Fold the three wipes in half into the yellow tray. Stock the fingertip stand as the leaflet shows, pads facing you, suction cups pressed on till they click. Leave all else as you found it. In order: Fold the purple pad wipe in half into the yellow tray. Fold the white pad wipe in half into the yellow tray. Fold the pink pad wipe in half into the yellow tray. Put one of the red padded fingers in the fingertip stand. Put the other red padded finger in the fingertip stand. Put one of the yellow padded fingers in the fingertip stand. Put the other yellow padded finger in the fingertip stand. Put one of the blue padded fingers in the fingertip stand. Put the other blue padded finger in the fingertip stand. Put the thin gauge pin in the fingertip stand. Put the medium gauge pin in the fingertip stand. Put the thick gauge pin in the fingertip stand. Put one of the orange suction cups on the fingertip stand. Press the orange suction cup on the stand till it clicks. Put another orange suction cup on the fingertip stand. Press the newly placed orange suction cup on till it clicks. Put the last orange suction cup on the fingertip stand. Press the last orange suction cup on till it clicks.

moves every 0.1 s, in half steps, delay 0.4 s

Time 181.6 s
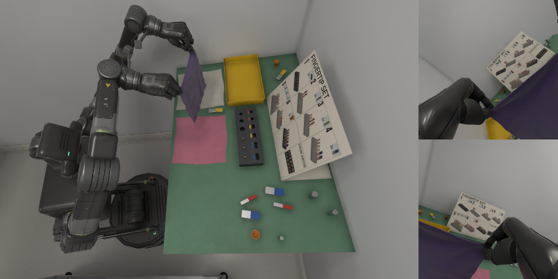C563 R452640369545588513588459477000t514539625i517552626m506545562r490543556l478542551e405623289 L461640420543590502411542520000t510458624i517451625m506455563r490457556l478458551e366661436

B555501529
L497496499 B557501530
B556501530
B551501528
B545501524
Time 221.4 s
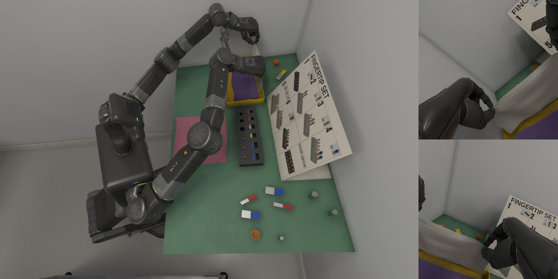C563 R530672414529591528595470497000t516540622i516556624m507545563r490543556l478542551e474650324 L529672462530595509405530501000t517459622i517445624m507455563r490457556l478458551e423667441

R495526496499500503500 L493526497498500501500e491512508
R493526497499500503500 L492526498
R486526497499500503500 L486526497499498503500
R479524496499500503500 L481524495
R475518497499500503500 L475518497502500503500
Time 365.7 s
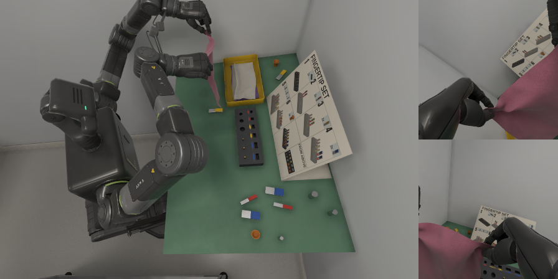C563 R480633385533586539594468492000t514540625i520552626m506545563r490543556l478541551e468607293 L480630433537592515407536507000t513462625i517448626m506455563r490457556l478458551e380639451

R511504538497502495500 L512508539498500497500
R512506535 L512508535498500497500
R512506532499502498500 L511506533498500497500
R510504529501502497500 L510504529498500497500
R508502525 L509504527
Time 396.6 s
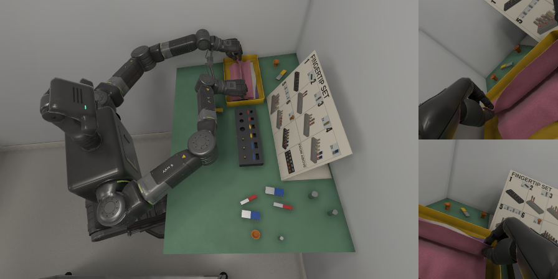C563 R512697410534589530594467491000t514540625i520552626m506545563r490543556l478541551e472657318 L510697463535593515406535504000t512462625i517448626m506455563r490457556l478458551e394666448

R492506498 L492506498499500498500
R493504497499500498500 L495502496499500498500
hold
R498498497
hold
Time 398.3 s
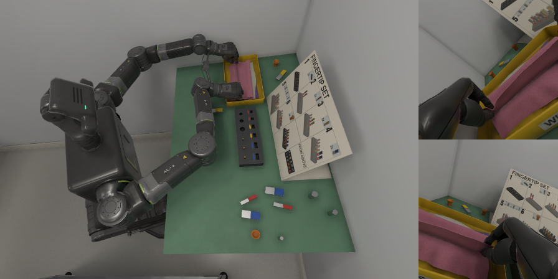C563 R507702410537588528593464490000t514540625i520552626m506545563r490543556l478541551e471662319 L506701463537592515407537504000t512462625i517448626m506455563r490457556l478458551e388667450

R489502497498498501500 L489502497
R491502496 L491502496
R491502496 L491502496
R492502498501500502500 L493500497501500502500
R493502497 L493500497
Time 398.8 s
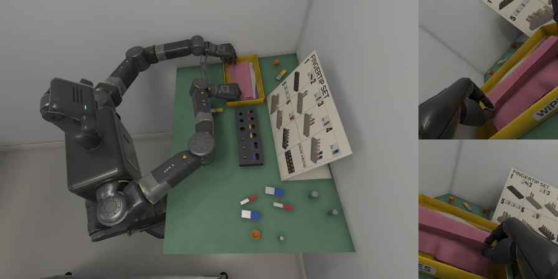C563 R505703410537589527593464491000t514540625i520552626m506545563r490543556l478541551e470663320 L503703463537592515407537504000t512462625i517448626m506455563r490457556l478458551e386668450

hold
R498498497
hold
hold
hold
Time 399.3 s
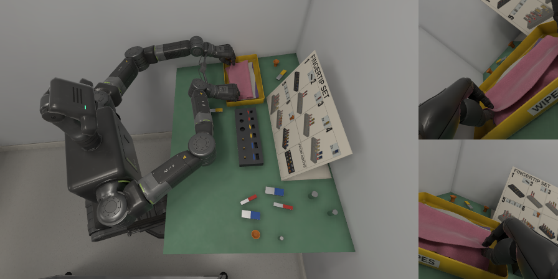C563 R503704410536590527593465492000t514540625i520552626m506545563r490543556l478541551e470663320 L502704463536592516407536504000t512462625i517448626m506455563r490457556l478458551e384668451

hold
R496496498
R495496496499500503500 L496496498499500503500
R493496497 L496496498499498503500
R493496497500498504500 L495496496500498504500
R492496498500498504500 L495496496500498504500
R493496497500498504500
R493496497499500503500 L496494498499500503500
R493496497499500503500 L496496498499500503500
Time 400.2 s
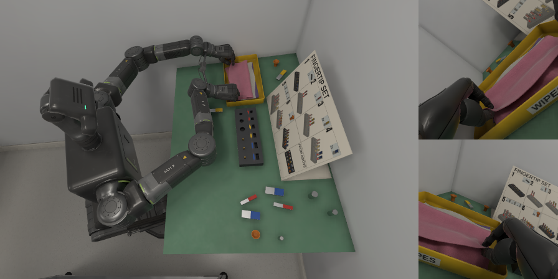C563 R502704410534590526594466492000t514540625i520552626m506545563r490543556l478541551e470663320 L501704463534593515406534503000t512462625i517448626m506455563r490457556l478458551e384667451

R493496497499500503500 L496494498499500503500
hold
R498496497501500502500 L498496497501500502500
hold
hold
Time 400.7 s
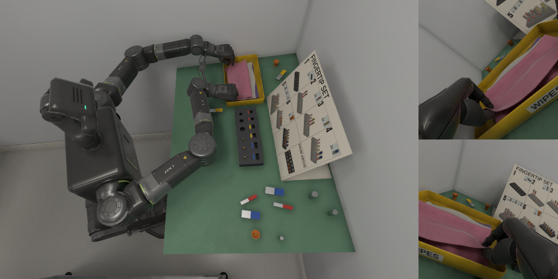C563 R501704410531591526595470493000t514540625i520552626m506545563r490543556l478541551e470663320 L500703463532594515405531503000t512462625i517448626m506455563r490457556l478458551e385667451

hold
R498496497499498503500t502514495i499486494m500500501 L498496497499498503500t504484494i502514494r500500501l500500501
R498494497500498504500t501505497i498495497m500499505r500499504l501499503 L498494497499498505500t503494497i500504498m500501504r500500503l501502502
R501492497501498509500t502493499i498508499m500498508r501496505l501498507 L499492498501498509500t503505499i499492500m500502508r500504506l501502505
R501492497501498509500t503488500i499513500m500500506r500498508l500499505 L499492498501500509500t502510500i498485501m500501507r500503508l501502507
R501492497501496509500t502488500i498514500m500500503r500499506l500499502 L501492497501500509500t502511501i498486500l500501506
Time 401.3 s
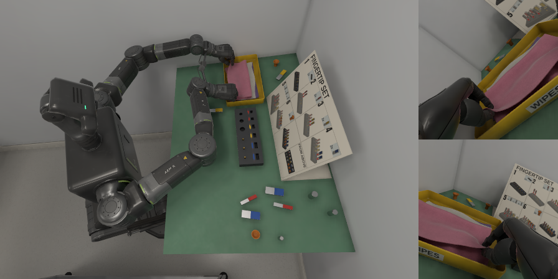C563 R500703410530592527595471493000t514540625i520552626m506545563r490543556l478541551e470663319 L500703463531594515405530503000t512462625i517448626m506455563r490457556l478458551e385667451

R499492498501496509500t500493500i499507500m500500502l500500502 L500492496501498509500t500506501i499493500m500500502r500500504
R499492498t500498500m500500502r500500502 L498492497501498509500m500500502
R500494496500498507500m500500502 L498494497500498507500m500500502
R500494496m500500502l500500501 L499494498500500507500m500500502
R501494497500498504500m500500502 Li500501500
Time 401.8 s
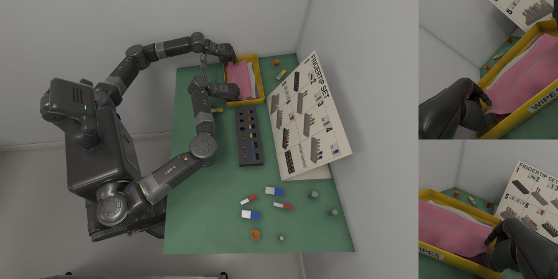C563 R500703410524593527597476495009t515530624i516564625m506544570r490540564l478540557e471663318 L500702463525596515403525502009t515470624i515436626m506457571r490460564l479461558e387665450

R499494498500498504500 L499494498500500504500
L498496497
hold
hold
hold
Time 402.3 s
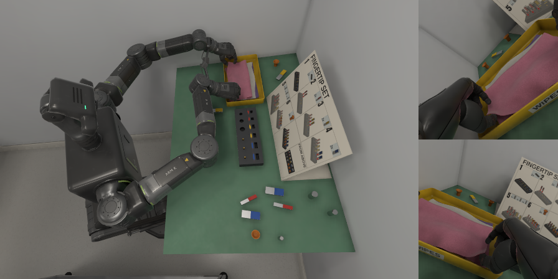C563 R500702410519594527598481497012t515528624i515566625m506544573r490540566l478540559e472662318 L500702463518597515402518501011t515472625i515434626m506457573r490460566l478461559e390664450

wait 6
R498496497501500502500 L496494498501498502500
R496492498503500505500e502492499 L495490499500498504500
R495488496504498507500 L492488498501500506500
R495486496505498504500 L491486496501500506500
R492488495504498502500 L491488496
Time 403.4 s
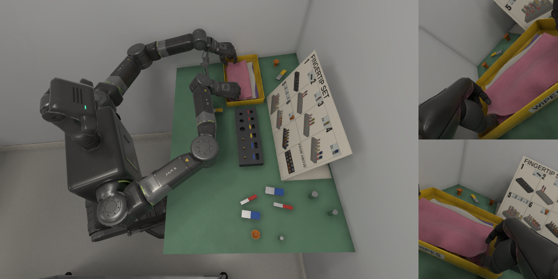C563 R500702410517595527599483498012t515528624i515566625m506544574r490540566l478540559e472662317 L500702463517597515402517501011t515472625i515435626m506457574r490460566l478461559e390664450

R489488497502500503500 L491488496499498503500
R490488499502500503500 L489488497499500503500
R490490499 L489488497
R489490497 L489488497501500502500
R490490494 L489488497
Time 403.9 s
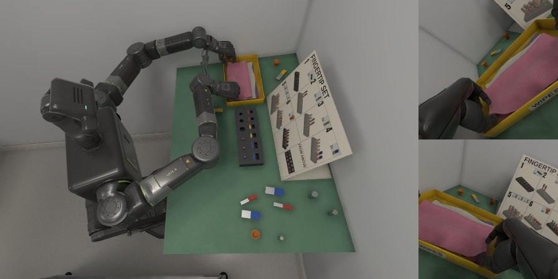C563 R499700410513594530599487498012t515528624i515566625m506544574r490540566l478540559e473661316 L498700463513598516401513500011t515472625i515435626m506457574r490460566l478461559e390662450

R489490497 L489488497
R489490497 L489488497
R489488497 L489488497
R491488496e498488501 L489488497
R490488494e499486503 L491488496
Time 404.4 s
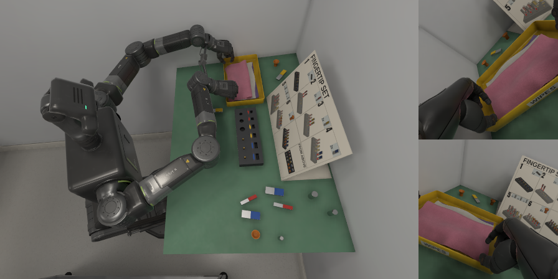C563 R497698410512594531599488498012t515528624i515566625m506544574r490540566l478540559e473660316 L495698463512598516401512500011t515472625i515435626m506457574r490460566l478461559e389661450

R490488494e499486503 L491488496
R490490494e499490503 L491488496
R492488495e498488501 L491488496
R491486493e500488500 L490488494499500498500
R491486493e500488500 L491488493
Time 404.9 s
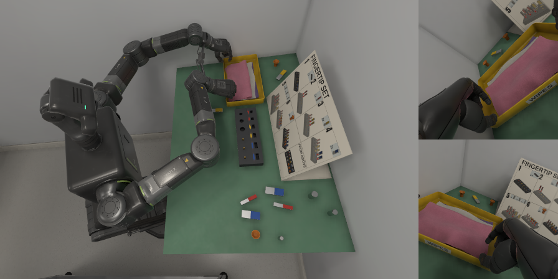C563 R494695410512594531599488498012t515528624i515566625m506544574r490540566l478540559e474658316 L493695462512598516401512500011t515472625i515435626m506457574r490460566l478461559e386660451

R491488493e500490500 L491488493
R491488493501500497500 L492484495
R493488492 L492486495
R493488492 L492486495501500497500
R493486492 L492486495
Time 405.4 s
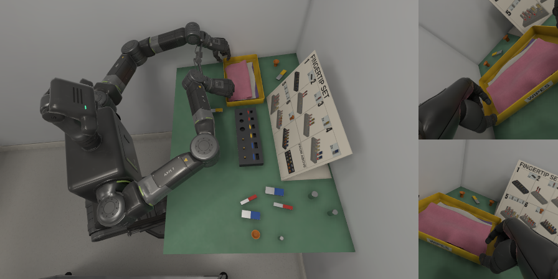C563 R493693409512594531599488498012t515528624i515566625m506544574r490540566l478540559e474655315 L491693462512598516401513500011t515472625i515435626m506457574r490460566l478461559e384660452

R491486493 L491486496
R491486493 L492486495
R491488493499502498500 L494486494499502498500
R491488493 L494486494
R491488493 L491488493
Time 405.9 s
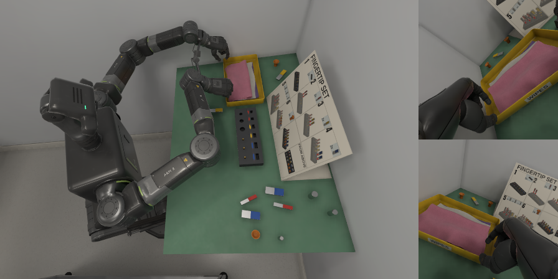C563 R491691408513594531599487498012t515528624i515566625m506544574r490540566l478540559e474654315 L490691462513598516401514499011t515472625i515435626m506457574r490460566l478461559e383659452

R491488493502500499500 L490488494
R492488491 L491488496
R493486492 L492486495499500498500
R493486492 L492486495
R491486493499500498500 L492486495
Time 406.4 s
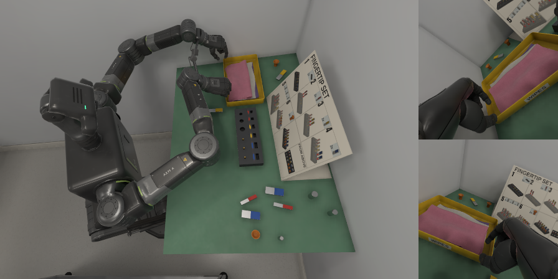C563 R489688407514594530599486497012t515528624i515566625m506544574r490540566l478540559e474652315 L488688461514598515401514500011t515472625i515435626m506457574r490460566l478461559e381659452

R491488493e498484501 L492488495
R491488493e498478501 L491488493
R491488493e498478501 L491486493501500497500
R491486493502500499500e498482501 L492486495e492492502
R491488493e497482502 L492486495
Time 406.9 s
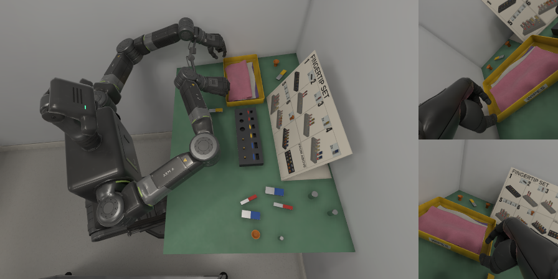C563 R488686406515594531599485497012t515528624i515566625m506544574r490540566l478540559e475651314 L487686460515598515401515500011t515472625i515435626m506457574r490460566l478461559e379658453

R493488492 L492486495
R493488492499500498500 L494488494
R493490492 L494490494499500498500
R494492494 L495492496
R495494496
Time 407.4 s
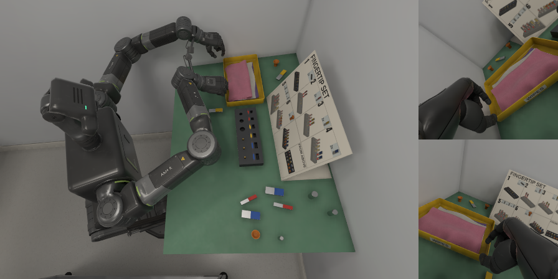C563 R486683405516594531599484497012t515528624i515566625m506544574r490540566l478540559e475646313 L485683460516598515401516500011t515472625i515435626m506457574r490460566l478461559e377657453

hold
hold
hold
B502500495
B509500481
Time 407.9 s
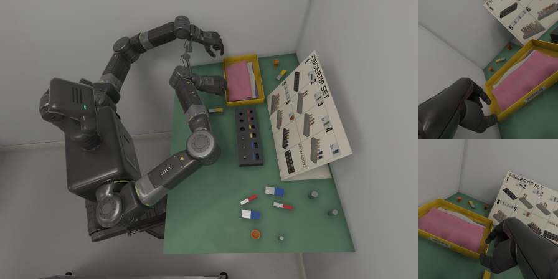C563 R485682404516594531599484497012t515528624i515566625m506544574r490540566l478540559e475645313 L484682459517597514401517500011t515472625i515435626m506457574r490460566l478461559e376656453

B519499462
B528498446
L510502497 B532497437
B533497435
B531497439
B526498449
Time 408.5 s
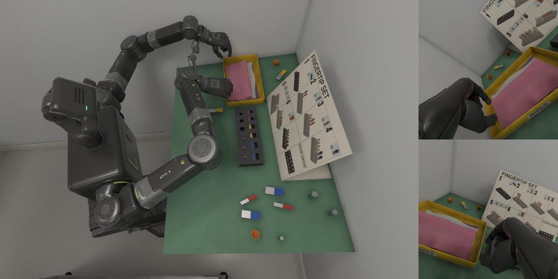C563 R495681397519594529598483490012t515528624i515566625m506544574r490540566l478540559e478645309 L498681452519597513402518507011t515472625i515435626m506457574r490460566l478461559e387656454

B517499466
B507499485
hold
hold
hold
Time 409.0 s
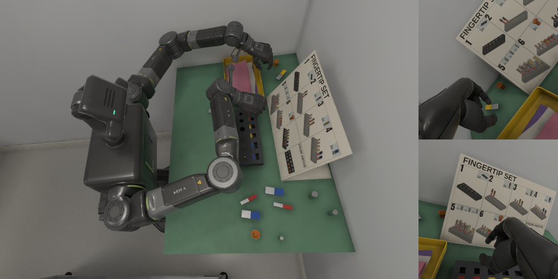C563 R526682373524594525594484470012t515528624i515566625m506544574r490540566l478540559e489645291 L540682427520598509405517528011t515472625i515435626m506457574r490460566l478461559e432656452

hold
hold
hold
hold
hold
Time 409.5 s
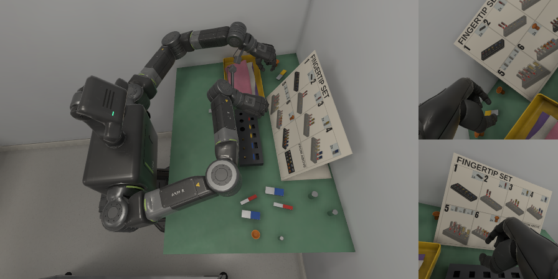C563 R526682372525594525593483469012t515528624i515566625m506544574r490540566l478540559e490645288 L541681425521597509406517529011t515472625i515435626m506457574r490460566l478461559e437656451

hold
hold
R492496486500492500500t500497500i500503500 L498498497499502498500
R487494475498482501500 L495496496499504498500
R482492462499474503500 L491496496497506499500
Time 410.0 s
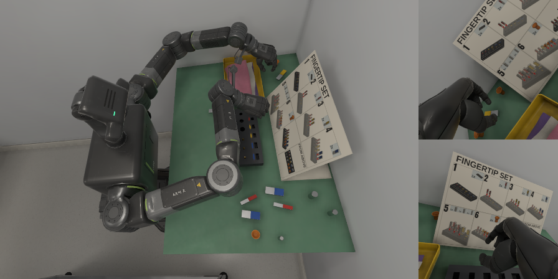C563 R527682372525594525593484468012t515528624i515566625m506544574r490540566l478540559e490645288 L542682425520597509406517529011t515472625i515435626m506457574r490460566l478461559e437656451

R479490457499468503500 L490496494496506498500
R477490453499464503500 L491498496496508498500
R475490450498460504500 L491498496495508496500
R474490448499460505500e502500413 L491496496495510496500
R474488448499460505500 L490496494495508496500
R472488449499460503500 L490496494496508498500
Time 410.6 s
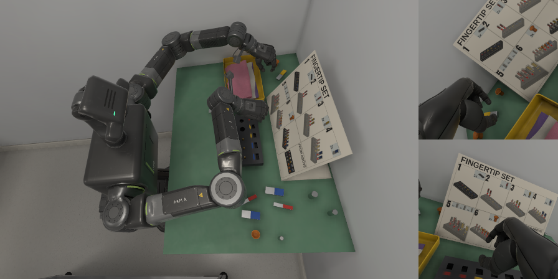C563 R523681365519594528598485486016t515525624i515568625m506544574r490540566l478540559e493645273 L541682424522597506407519532011t515472625i515435626m506457574r490460566l478461559e435657452

R474490448499458503500 L490498494496508498500
R475492447499458503500 L491498496496510498500
R480492447499460505500 L491498496495510496500
R483494447499460505500 L491498496495510496500
R485496448498458504500e478508432 L490498494493508497500
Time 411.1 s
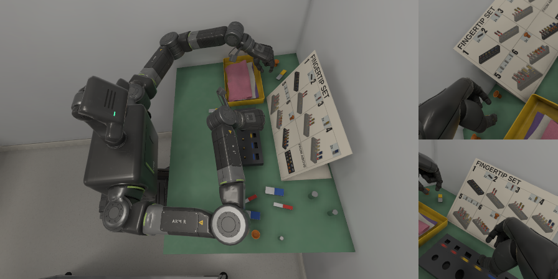C563 R517679355507595530598487516016t515525624i515569625m506544574r490540566l478540559e493646256 L539682424525597501410523537011t515472625i515435626m506457574r490460566l478461559e433657453

R487498447498458504500e475508435 L490498494495508499500
R492500447498460504500 L490496494496508498500
R494500448500460504500 L491496496496510498500
R495502449499460503500 L491498496495510496500
R497504448498458504500 L491498496495510496500
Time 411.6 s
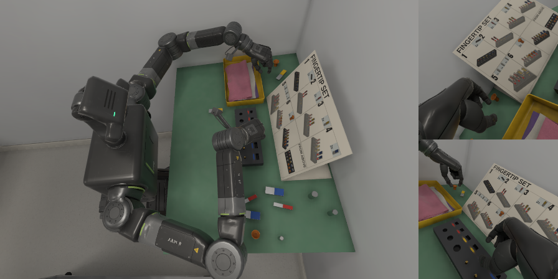C563 R512678342494595529587491548016t515525624i515569625m506544574r490540566l478540559e488649238 L537682423527596495414527543011t515472625i515435626m506457574r490460566l478461559e430659454

R499504447498458504500 L491498496495508496500
R499504447498458504500 L490498494496508498500
R499504447499458503500 L491498496496508498500
R497504448499460503500 L490496494496510498500
R499506447498460504500 L491498496493510497500
